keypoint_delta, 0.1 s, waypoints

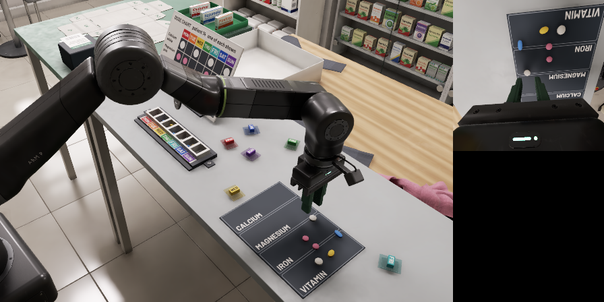R 184 677 637, 0 100 0, -78 0 -62, 26. Base. Camera 729, 0 64 77, 100 1 0

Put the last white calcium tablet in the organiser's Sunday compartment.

R509504492501501499502501498
